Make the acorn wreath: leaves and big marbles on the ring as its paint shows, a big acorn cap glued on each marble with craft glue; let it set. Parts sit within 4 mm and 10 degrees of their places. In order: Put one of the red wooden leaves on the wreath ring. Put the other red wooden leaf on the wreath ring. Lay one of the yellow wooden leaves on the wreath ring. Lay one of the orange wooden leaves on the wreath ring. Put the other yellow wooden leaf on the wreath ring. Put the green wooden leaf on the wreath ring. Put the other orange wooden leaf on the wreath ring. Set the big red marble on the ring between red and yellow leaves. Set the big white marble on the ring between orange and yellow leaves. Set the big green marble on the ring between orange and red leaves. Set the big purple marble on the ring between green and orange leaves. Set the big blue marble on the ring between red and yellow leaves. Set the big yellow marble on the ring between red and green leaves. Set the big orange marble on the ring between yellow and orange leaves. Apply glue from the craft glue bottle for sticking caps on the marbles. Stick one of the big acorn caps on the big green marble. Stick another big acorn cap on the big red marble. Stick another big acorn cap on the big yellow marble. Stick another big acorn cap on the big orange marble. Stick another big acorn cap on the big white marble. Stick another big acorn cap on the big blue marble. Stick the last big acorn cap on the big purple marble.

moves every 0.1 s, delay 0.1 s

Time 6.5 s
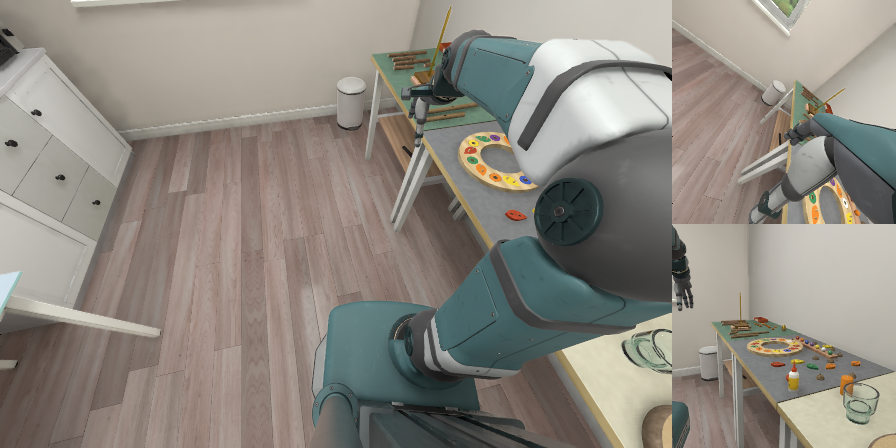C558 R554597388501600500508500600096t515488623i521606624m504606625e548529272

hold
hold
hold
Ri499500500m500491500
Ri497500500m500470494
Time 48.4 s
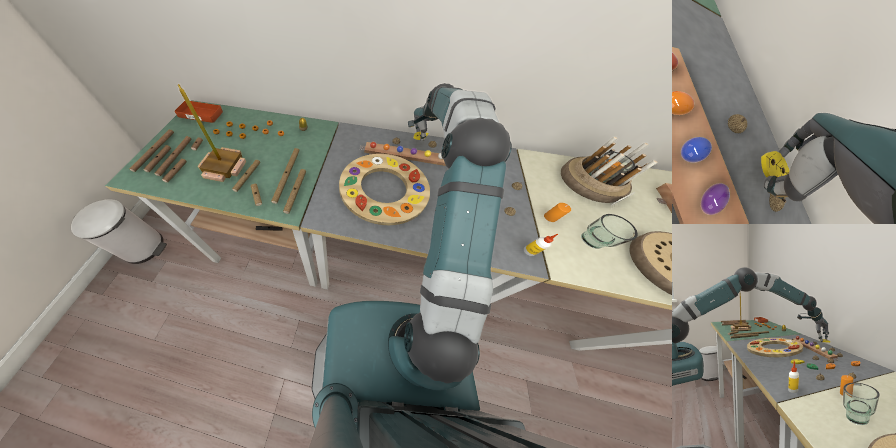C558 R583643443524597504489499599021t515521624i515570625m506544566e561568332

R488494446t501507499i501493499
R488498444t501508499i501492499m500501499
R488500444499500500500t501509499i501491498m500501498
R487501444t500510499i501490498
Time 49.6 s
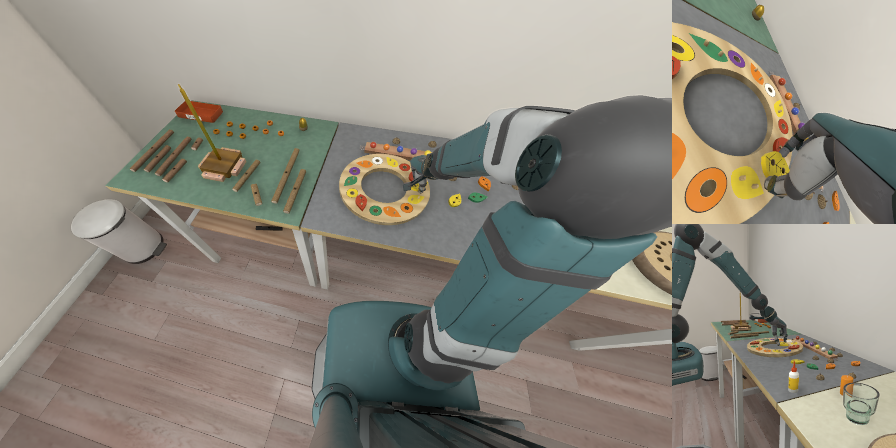C558 R568642377524597504487499599021t514521624i515569625m506545563e551532284

R497507488t501510498i501491498
R499504495499500500500t501506499i501495499
R500501499t501505499i501496499m500500501
Rm500500502
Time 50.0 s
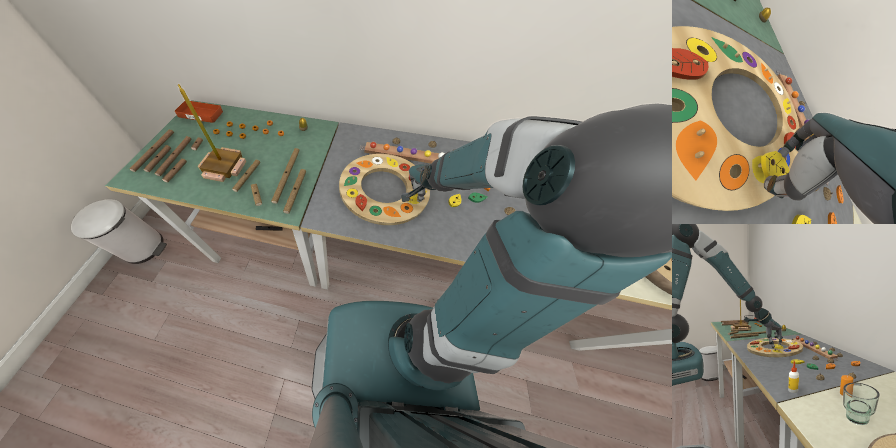C558 R566644372524597504487499599021t515521624i515570625m506545563e550531280

Rt500505499m500500503
R500501500
R500504500
R501506500
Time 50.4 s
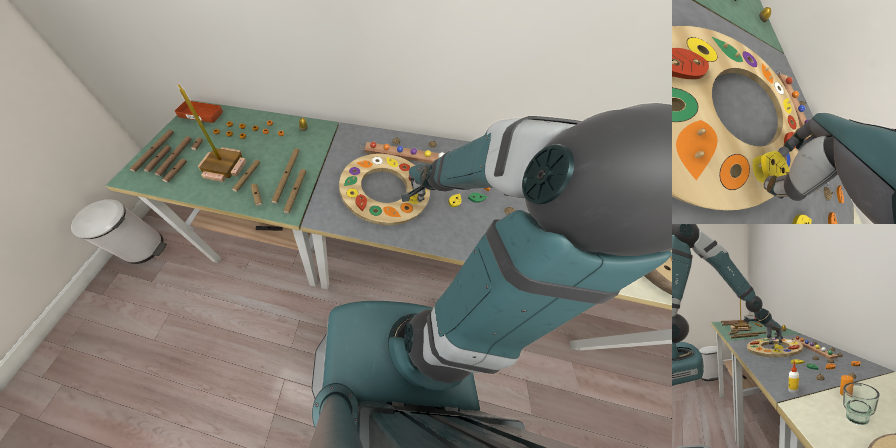C558 R566644372524597504487500599021t515521624i515570625m506545566e550531280

R501506500501500499500
R500505499
R500505499
R500504500500500500500
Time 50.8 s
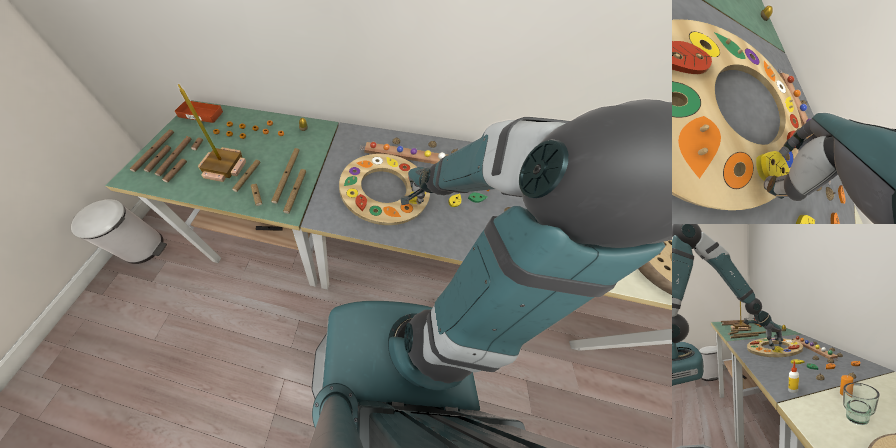C558 R567647372524597505487499599021t515521624i515570625m506545566e551531282

hold
hold
hold
R500502500t500503500i500497500
R500504500t500501500i500499500
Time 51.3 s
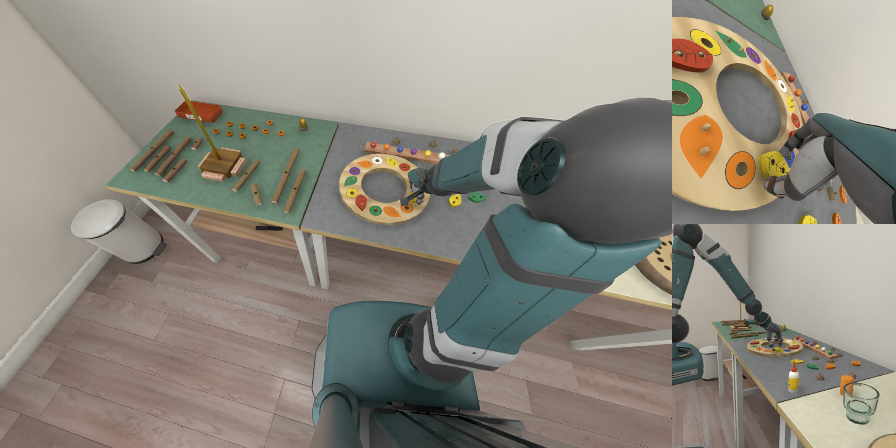C558 R567647372524597505487499599021t515521624i515570625m506545566e551531282

Rt500498500i500502500
Rt500496500i500504500
Rt500494500i500507500m500500502
Ri500506500m500499505
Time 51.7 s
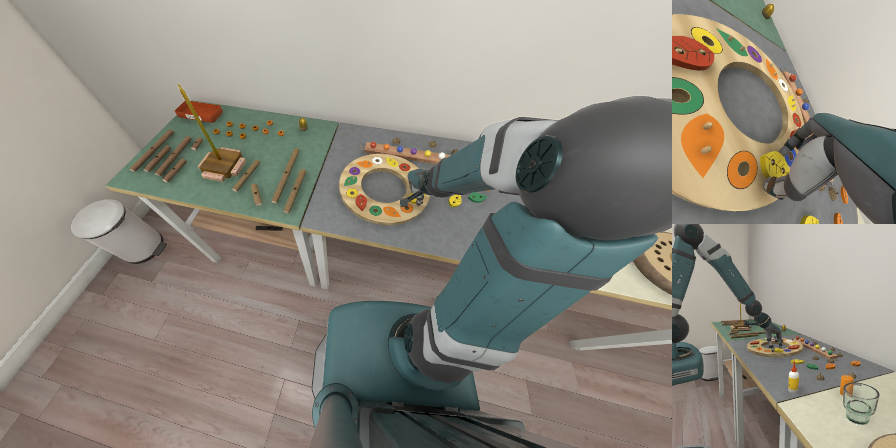C558 R567648372524597505487499599025t515519624i515572625m506545566e551532283

Rm500499505
Rm500499505
R500499500t501500500i500501500
R502492501m500500502
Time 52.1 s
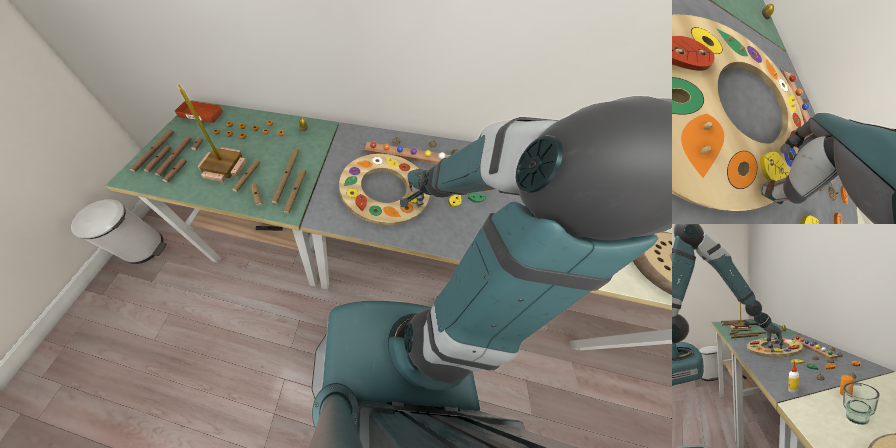C558 R567648372524597505487499599031t514515625i515578625m506543572e551532283

R505484504500502500500
R516481512502505501500m500500501
R528482520503509502500
R537488527504511502500
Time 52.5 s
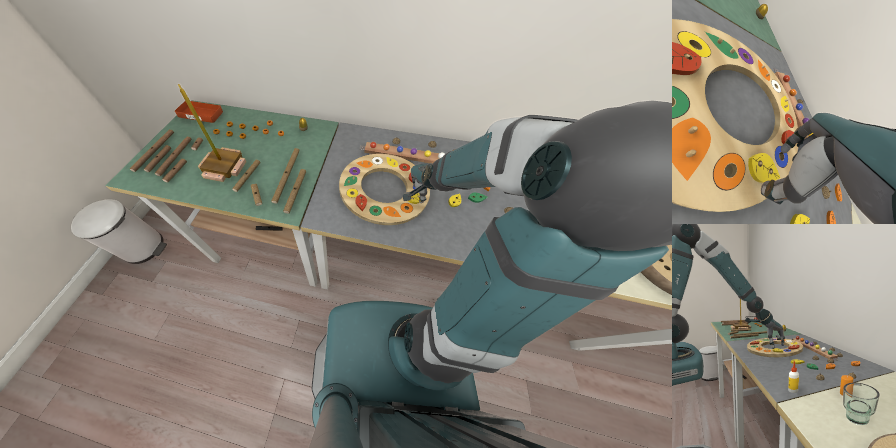C558 R569643374524597505490497599031t515515625i515579625m506543574e551531281

R542493531505512502500t500499500i500502500
R544498532505512502500
R545500532505511502500
R546500532506510501500t500499500
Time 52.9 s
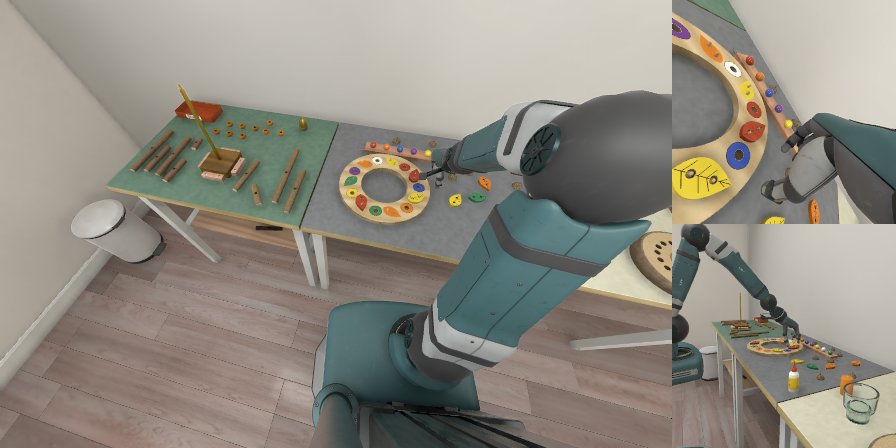C558 R585640387521598507506492599032t515514625i515580625m506543574e556534289

R546500532506510501500
R546500531506510502500
R545500531506510502500
R545500532507509501500
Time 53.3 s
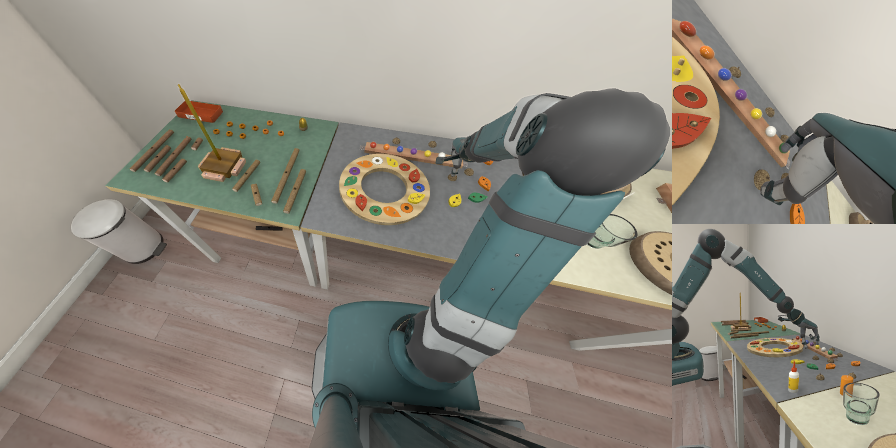C558 R603640400519598511521485597033t515514625i515580625m506543574e563540300

R545500532507508501500
R545500532506508501500
R545500532506508502500
R544501531506508501500
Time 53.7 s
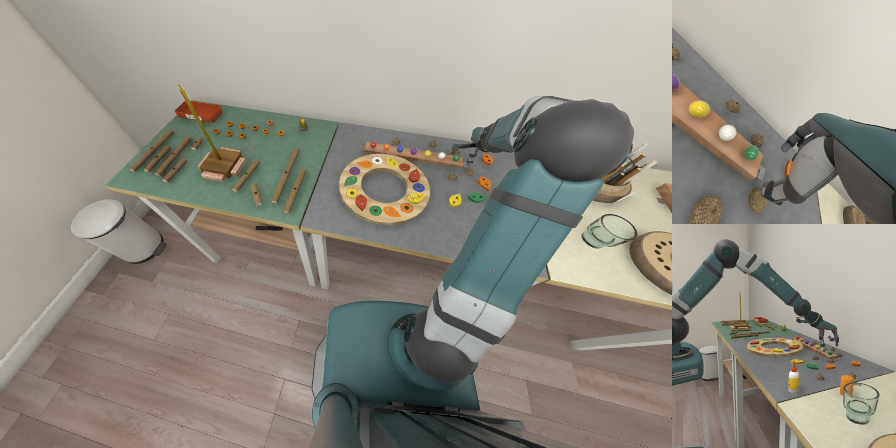C558 R621640414518597517533478592033t515514625i515580625m506543574e572548310

R544501532507507501500
R544501532507507501500
R544502531507507501500
R540503528506506501500
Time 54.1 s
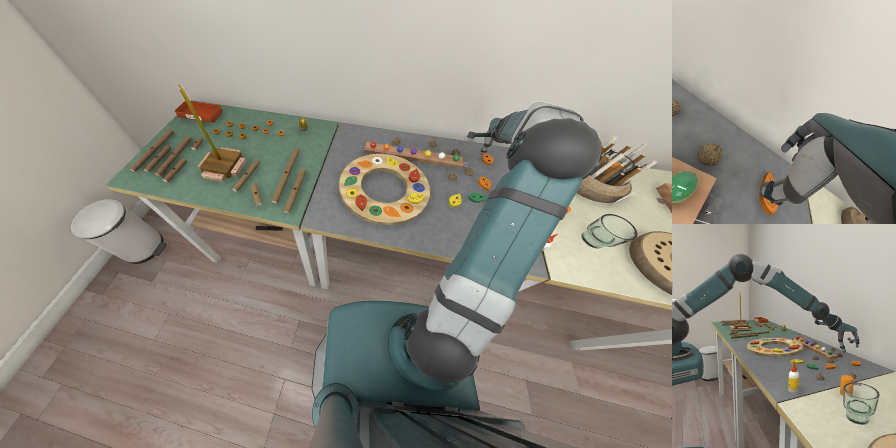C558 R639640427518596522543472586033t515513625i515580625m506543574e581560319

R534505525505505501500
R523508518504503500500
R513509510503502500500
R506506503
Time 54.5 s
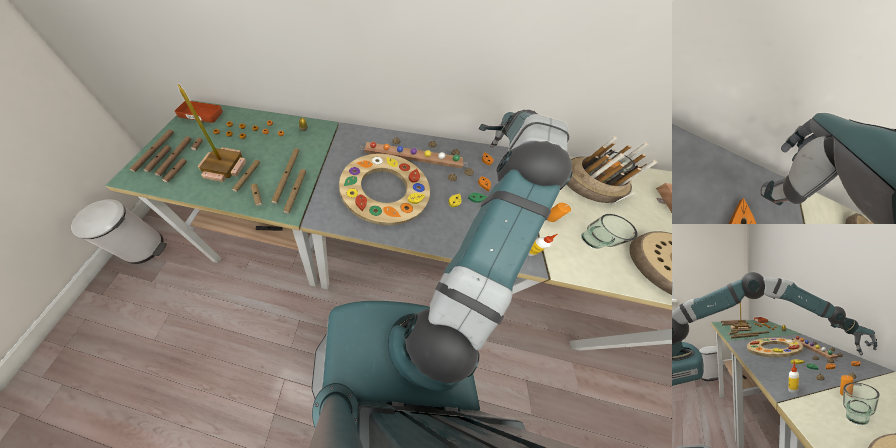C558 R653642437518595527550468580033t515513625i515580625m506543574e587575326

R502502501
hold
hold
R500508500
